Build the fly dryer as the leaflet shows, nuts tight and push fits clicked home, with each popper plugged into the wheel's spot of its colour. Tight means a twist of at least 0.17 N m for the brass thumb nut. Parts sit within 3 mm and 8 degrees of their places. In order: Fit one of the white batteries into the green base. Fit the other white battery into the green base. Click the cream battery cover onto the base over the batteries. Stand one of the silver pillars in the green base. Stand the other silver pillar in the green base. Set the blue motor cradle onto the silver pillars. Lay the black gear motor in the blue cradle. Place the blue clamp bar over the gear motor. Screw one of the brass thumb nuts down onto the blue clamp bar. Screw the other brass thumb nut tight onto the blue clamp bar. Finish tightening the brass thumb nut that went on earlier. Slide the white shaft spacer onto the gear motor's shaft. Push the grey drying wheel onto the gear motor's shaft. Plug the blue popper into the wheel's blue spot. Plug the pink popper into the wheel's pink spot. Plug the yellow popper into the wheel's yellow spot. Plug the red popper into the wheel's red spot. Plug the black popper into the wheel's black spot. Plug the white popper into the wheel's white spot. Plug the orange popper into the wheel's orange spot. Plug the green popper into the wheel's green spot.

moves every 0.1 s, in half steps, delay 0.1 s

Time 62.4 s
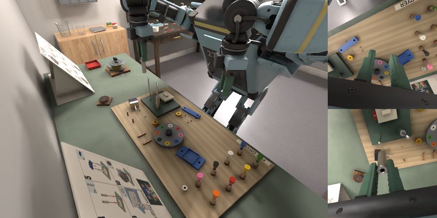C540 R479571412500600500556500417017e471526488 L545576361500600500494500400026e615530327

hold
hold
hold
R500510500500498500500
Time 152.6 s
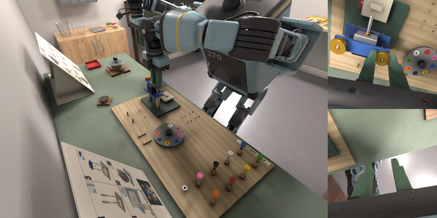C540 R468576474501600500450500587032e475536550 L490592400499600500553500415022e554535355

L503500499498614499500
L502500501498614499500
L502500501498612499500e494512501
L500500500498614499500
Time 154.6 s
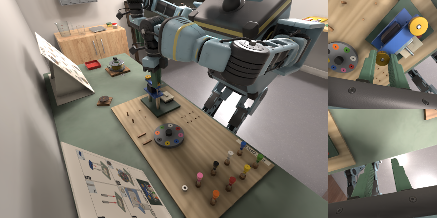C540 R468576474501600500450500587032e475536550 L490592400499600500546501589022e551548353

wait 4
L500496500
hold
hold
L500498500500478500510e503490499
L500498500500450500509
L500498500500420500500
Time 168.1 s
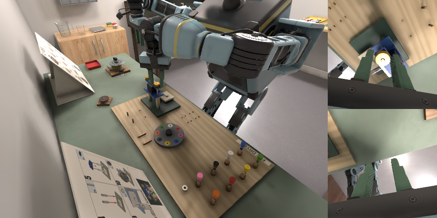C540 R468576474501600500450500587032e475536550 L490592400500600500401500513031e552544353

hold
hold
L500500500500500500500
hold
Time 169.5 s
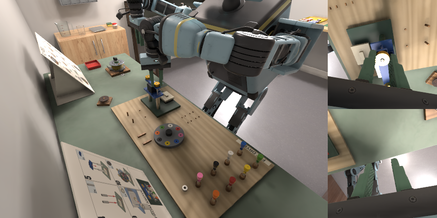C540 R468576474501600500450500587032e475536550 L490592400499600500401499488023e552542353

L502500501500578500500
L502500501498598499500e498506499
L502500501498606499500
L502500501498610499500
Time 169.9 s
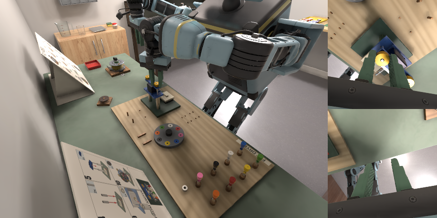C540 R468576474501600500450500587032e475536550 L490592400499600500412500548023e552544353

L501500498500610500500e498510499
L501500498500610500500
L501500498498608499500e501504498
L501500498498608499500
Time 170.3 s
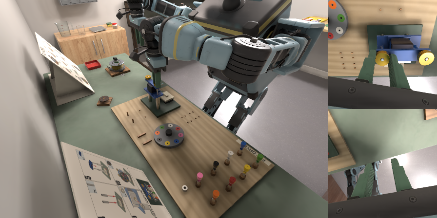C540 R468576474501600500450500587032e475536550 L490592400499600500475500597023e552547353

L500500500498608499500
L500500500500602500500e501504498
L500500500500564500500
hold
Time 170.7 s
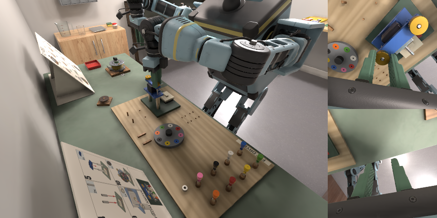C540 R468576474500600500450500587032e475536550 L490592400499600500549501587023e551548353

hold
L500500500500500500492
L500500500500500500513
hold
hold
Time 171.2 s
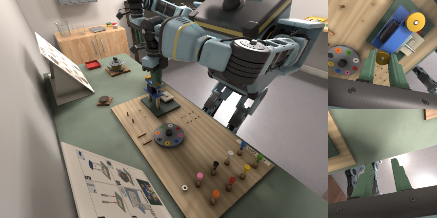C540 R468576474501600500450500587032e475536550 L490592400499600499552501586022e551548353

hold
L500496500
L499476502500498500500
L499456502500492500500
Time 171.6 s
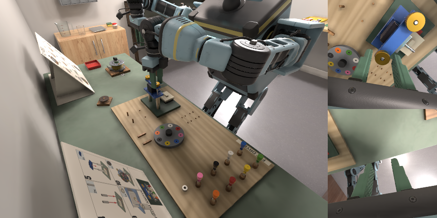C540 R468576474501600500450500587032e475536550 L490591400499600499552501586035e551548353

L498464503500478500500
L497482505500462500500
L496496507500442500500e496490507
L495500508500428500500e500488507
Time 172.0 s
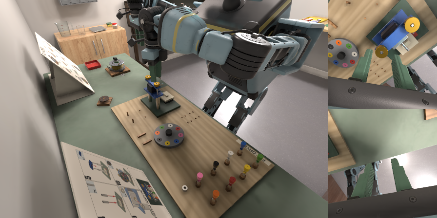C540 R468576474500600500450500587032e475536550 L490584401499600499537501593035e551544355

L493500510502420501500e497488508
L493500510502414501500
L492500509500414500500
L492504509500414500500
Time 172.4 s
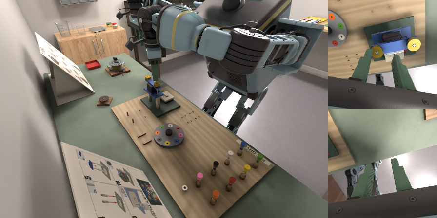C540 R468576474500600500450500587032e475536550 L488584403499600500478500597035e550542356

L492502512500412500500e494488513
L492500512500412500500e498486511
L493500510500414500500e495490511
L493502510500414500500e496494509
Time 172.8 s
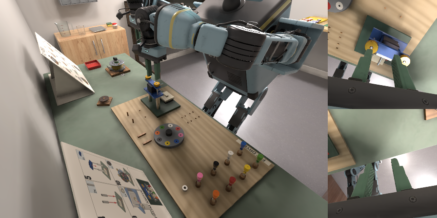C540 R468576474501600500450500587032e475536550 L486585405500600500422500562035e549540359

L493502510501412503500e497492508
L493502510502412501500e496490509
L493500510500412500500e496486514
L492500512500412500500
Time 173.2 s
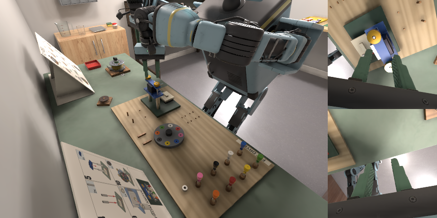C540 R468576474501600500450500587032e475536550 L485585407499600500400499500035e548538361

L492502512500414500500
L493500510500414500500
L493500510502412501500e497486512
L493500510501412503500e497484512
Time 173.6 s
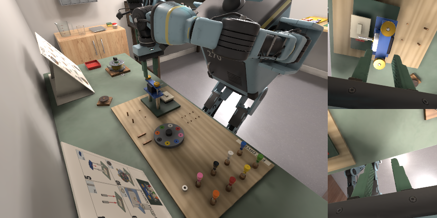C540 R468576474501600500450500587032e475536550 L483585410500600499422500438035e546537364

L493500510500412500500e496490514
L493502510500414500500e495490516
L492502509500414500500e498488513
L492500512502414501500e498486513
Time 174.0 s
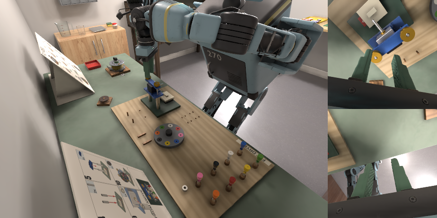C540 R468576474501600500450500587032e475536550 L482586412500600499478499403035e545534367

L493502510502416501500
L495502508500422500500
L496504507500438500500
L496510507500454500500
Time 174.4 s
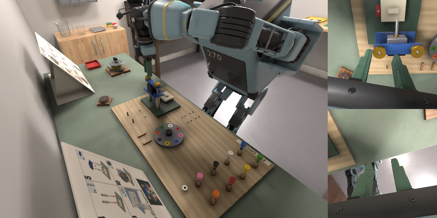C540 R468576474501600500450500587032e475536550 L480586414500600500540500408035e545532370

L498524503500474500500e498502503
L499536502500490500500
L500526500
hold
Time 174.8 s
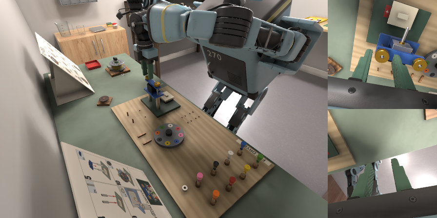C540 R468576474501600500450500587032e475536550 L480591415500600500560500420035e544533371

hold
hold
L500500500500500500492
hold
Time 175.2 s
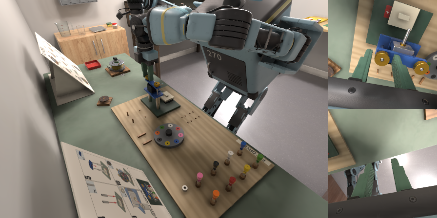C540 R468576474501600500450500587032e475536550 L480592415500600500560500420033e544533371

L500500500500500500492
hold
L500500500500500500492
hold
L500500500500512500492
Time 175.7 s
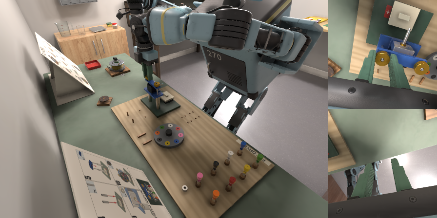C540 R468576474501600500450500587032e475536550 L480592415500600500560500420024e544533371

L500500500500534500500
L500500500500564500500
L500500500500594500500e498512496
L500500500500612500500
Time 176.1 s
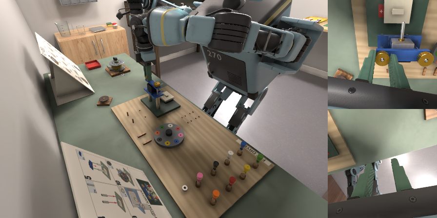C540 R468576474501600500450500587032e475536550 L480592415500600500528500404024e543535370

L500500500500616500500e498512496
L500500500498616499500
L500500500498616499500
L500500500500616500500e497512498
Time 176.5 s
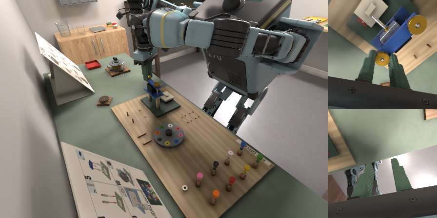C540 R468576474500600500450500587032e475536550 L480592415500600500445499417024e543538370

L500500500500618500500
L500500500498616499500
L500500500498616499500e498510499
L500500500500616500500
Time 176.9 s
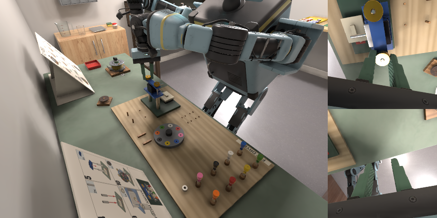C540 R468576474501600500450500587032e475536550 L480592415500600499400500491023e542541369

L500500500500616500492e498508499
L500500500500616500500
L500500500498618499500e498508499
L500500500498618499500
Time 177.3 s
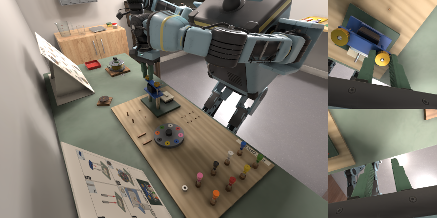C540 R468576474501600500450500587032e475536550 L480592415499600500429500570024e542543369

L500500500500618500500e498506499
L500500500500618500500
L500500500498620499500
L500500500498592499500e500504500
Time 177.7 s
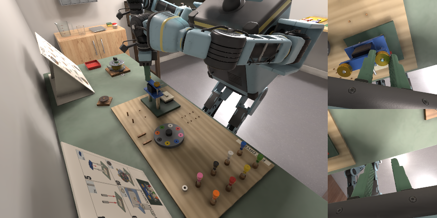C540 R468576474501600500450500587032e475536550 L480592415499600500510501600025e542545368

L500500500500544500500
hold
hold
L500500500500476500509
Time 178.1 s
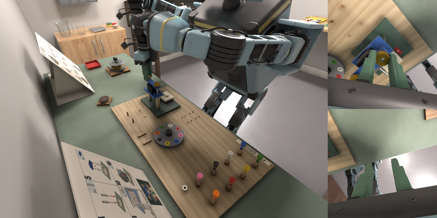C540 R468576474500600500450500587032e475536550 L480592415499600499540501592023e542546369

L500500500500450500500
L500500500502426501500
L500500500502408501500e500492500
L500500500500400500500
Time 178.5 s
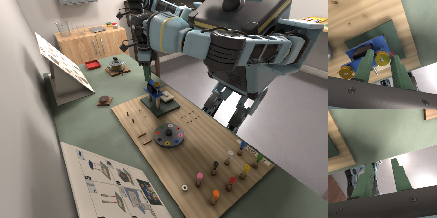C540 R468576474501600500450500587032e475536550 L480592415499600500497500600032e542546368

L500500500500400500500e502490501
L500500500502400501500
L501500498502400501500e501492498
L500502500500400500500
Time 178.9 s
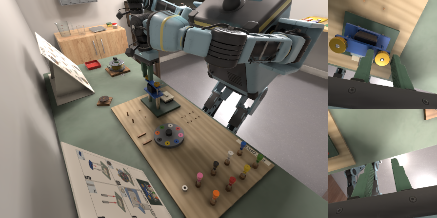C540 R468576474501600500450500587032e475536550 L480592415499600500428499570032e542544368

Re500502500 L500500500500398500500e501488503
L500500500500400500500
L500498500500406500500
L500498500500442500500
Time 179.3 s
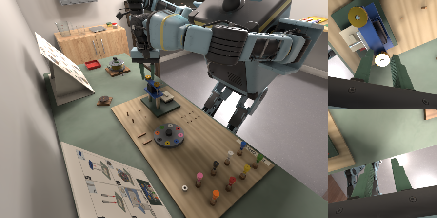C540 R468576474501600500450500587032e475536550 L480592415500600500400500501032e542542369

L500500500500480500500
hold
hold
L500500500500500500492
hold
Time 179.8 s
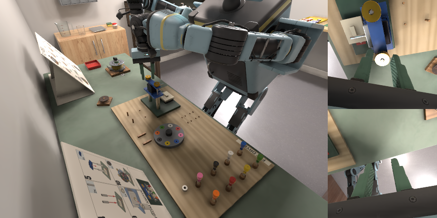C540 R468576474501600500450500587032e475536550 L480592415500600500401500483032e542542369

L500500500500500500492
L500500500500500500492
hold
L500500500500500500492
L500500500500504500500e503494499
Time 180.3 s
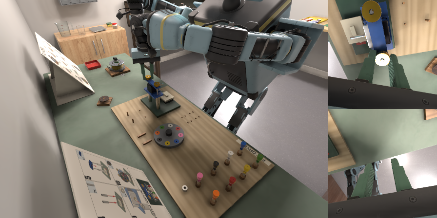C540 R468576474501600500450500587032e475536550 L480592415500600500401500483023e542542369

L500500500500524500500e504496498
L500500500500550500500
L500500500500578500500
L500500500500598500500e498506499
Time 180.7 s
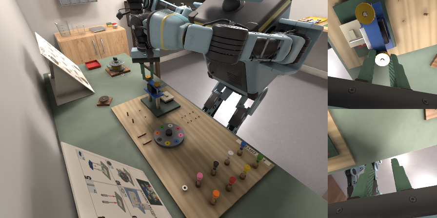C540 R468576474501600500450500587032e475536550 L480592415499600500400500501024e542542369

L500500500498606499500
L500500500498608499500
L502502501500610500500e499508497
L500500500500610500500
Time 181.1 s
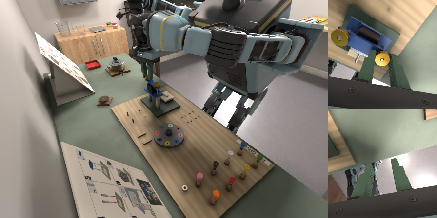C540 R468576474501600500450500587032e475536550 L480592415500600499429500571024e542544369

L500500500500608500500
L500500500500608500500e498506499
L500500500498610499500
L500500500498602499500
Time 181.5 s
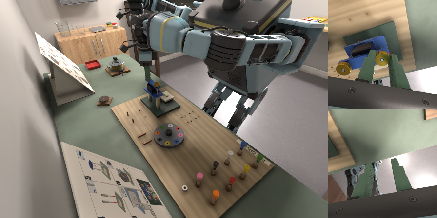C540 R468576474501600500450500587032e475536550 L480592415499600500504500600024e542545368

L500500500500564500500
hold
hold
hold
